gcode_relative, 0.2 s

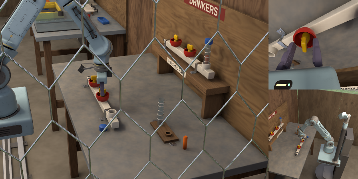R 499 -31 89, 0 0 -100, 26 97 0, 44. Base. Camera 151 -1421 787, 30 84 -44, 94 -33 1

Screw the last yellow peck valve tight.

G91 G1 X-9.3 Y0.0 Z-0.1 A-0.4 B-0.3 C23.5 S44.0
